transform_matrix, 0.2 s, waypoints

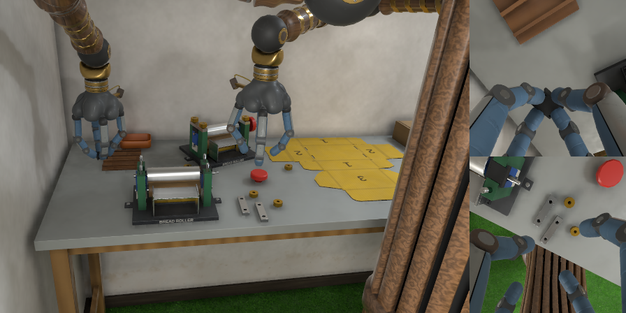R 365 224 189, -1 0 -100, -42 -91 1, 54, tips 0 -37 179, 68 0 179, 0 37 179, -67 0 179. L 620 595 106, 1 1 -100, 11 -99 -1, 22, tips 0 20 179, 19 0 179, 0 -21 179, -19 0 179. Base. Camera -489 649 594, 84 -35 -41, -36 -93 6
right matrix: 0.909 -0.417 -0.007 0.365 -0.417 -0.909 -0.004 0.224 -0.004 0.007 -1.000 0.189; gripper: 0.054; thumb: 0.000 -0.037 0.179; index: 0.068 0.000 0.179; middle: 0.000 0.037 0.179; ring: -0.067 0.000 0.179
left matrix: 0.993 0.115 0.010 0.620 0.115 -0.993 0.010 0.595 0.011 -0.009 -1.000 0.106; gripper: 0.022; thumb: 0.000 0.020 0.179; index: 0.019 0.000 0.179; middle: 0.000 -0.021 0.179; ring: -0.019 0.000 0.179
base: 0.000 0.000 0.000

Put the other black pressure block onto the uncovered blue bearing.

right matrix: 0.909 -0.417 -0.007 0.365 -0.417 -0.909 -0.005 0.225 -0.004 0.007 -1.000 0.188; index: 0.067 0.000 0.179; ring: -0.068 0.000 0.179
left matrix: 0.999 0.036 0.004 0.578 0.036 -0.999 -0.003 0.569 0.004 0.003 -1.000 0.138; gripper: 0.007; thumb: 0.000 0.004 0.170; index: -0.005 0.000 0.165; middle: 0.000 0.003 0.164; ring: 0.004 0.000 0.165
